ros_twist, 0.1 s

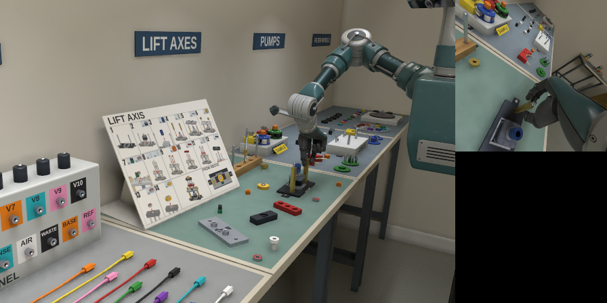R 433 -150 84, -1 -2 -100, -7 -100 2, 23, tips 15 28 124, 23 66 126, 7 66 125, -10 40 64, -22 39 59. Base. Camera -11 1234 504, 45 -85 -27, -87 -48 5

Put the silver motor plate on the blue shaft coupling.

twist: {linear: {x: 0.001, y: -0.001, z: 0.051}, angular: {x: 0.00, y: 0.00, z: 0.00}}
gripper: {position: 0.024}
thumb: {thumb_x: 0.000, thumb_y: 0.000, thumb_z: 0.000}
index: {index_x: 0.000, index_y: 0.000, index_z: 0.000}
middle: {middle_x: 0.000, middle_y: 0.000, middle_z: 0.000}
ring: {ring_x: 0.000, ring_y: 0.000, ring_z: 0.000}
little: {little_x: 0.000, little_y: 0.000, little_z: 0.000}
cmd_vel: {linear: {x: 0.000, y: 0.000}, angular: {z: 0.00}}
